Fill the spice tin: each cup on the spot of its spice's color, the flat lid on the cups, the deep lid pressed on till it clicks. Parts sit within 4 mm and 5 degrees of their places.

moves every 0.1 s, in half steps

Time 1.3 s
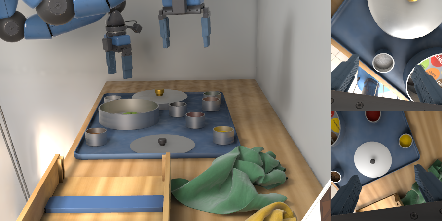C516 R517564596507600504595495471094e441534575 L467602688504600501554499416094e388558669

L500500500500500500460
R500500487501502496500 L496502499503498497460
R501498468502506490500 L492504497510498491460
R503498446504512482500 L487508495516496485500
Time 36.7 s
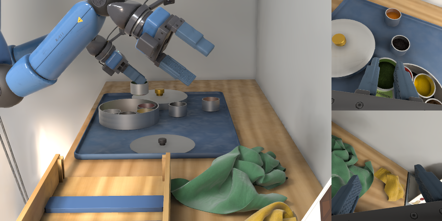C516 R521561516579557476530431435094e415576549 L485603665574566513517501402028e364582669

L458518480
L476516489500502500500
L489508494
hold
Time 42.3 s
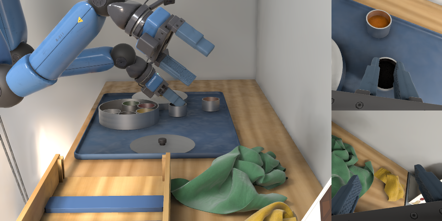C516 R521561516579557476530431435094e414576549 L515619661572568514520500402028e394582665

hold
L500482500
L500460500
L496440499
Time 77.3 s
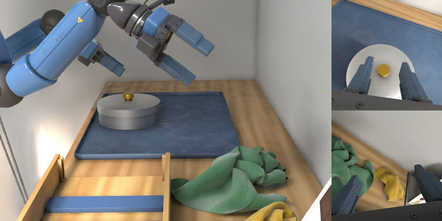C516 R521561516579557476530431435094e415576549 L471588647577563512516500401047e362580677

L486474497
L494488498
L498496499
hold
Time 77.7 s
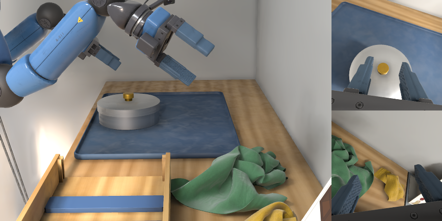C516 R521561516579557476530431435094e415576549 L469585646577563512516500401047e362581678

hold
hold
hold
hold
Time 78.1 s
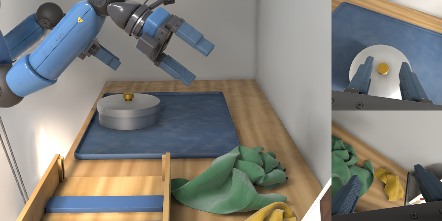C516 R521561516579557476530431435094e415576549 L469585646577563512516500401047e362580678

hold
hold
hold
hold
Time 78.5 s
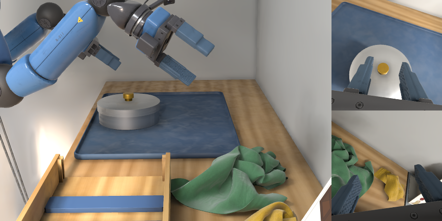C516 R521561516579557476530431435094e415576549 L469585646577563512516500401047e362580678

done
